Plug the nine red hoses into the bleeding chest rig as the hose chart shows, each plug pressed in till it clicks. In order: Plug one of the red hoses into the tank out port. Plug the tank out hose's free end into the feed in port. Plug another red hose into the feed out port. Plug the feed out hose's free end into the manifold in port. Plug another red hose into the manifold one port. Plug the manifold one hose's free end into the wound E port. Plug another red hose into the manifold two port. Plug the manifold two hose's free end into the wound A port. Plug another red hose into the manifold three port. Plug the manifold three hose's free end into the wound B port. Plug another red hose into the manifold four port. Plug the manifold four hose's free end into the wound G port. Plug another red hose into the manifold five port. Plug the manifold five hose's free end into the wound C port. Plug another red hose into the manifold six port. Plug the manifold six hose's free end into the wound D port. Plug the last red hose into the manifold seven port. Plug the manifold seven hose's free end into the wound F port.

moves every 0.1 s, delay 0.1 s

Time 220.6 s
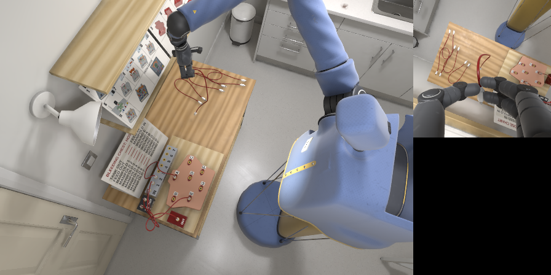C568 R475772447514599500497500400002t500485659i515505661m485513661e565656476

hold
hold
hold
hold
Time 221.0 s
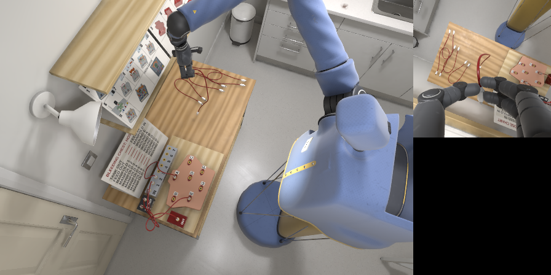C568 R475772447514599500498500400002t500485659i515505661m485513661e565656476

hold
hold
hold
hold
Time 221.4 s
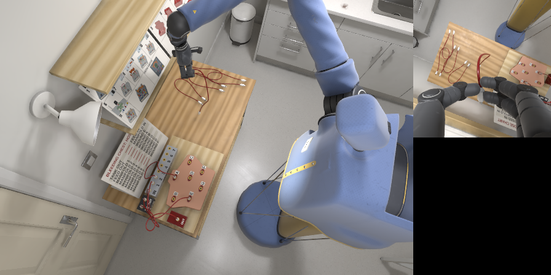C568 R475772447514599500497500400002t500485659i515505661m485513661e565656476

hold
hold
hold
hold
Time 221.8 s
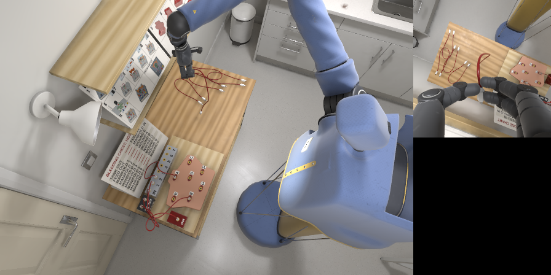C568 R475772447514599500497500400002t500485659i515505662m485513661e565656476

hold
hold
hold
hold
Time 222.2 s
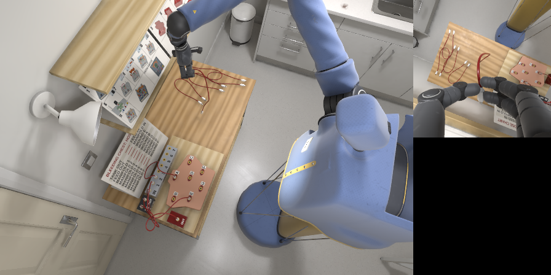C568 R475772447514599500497500400002t500485659i515505662m485513661e565656476

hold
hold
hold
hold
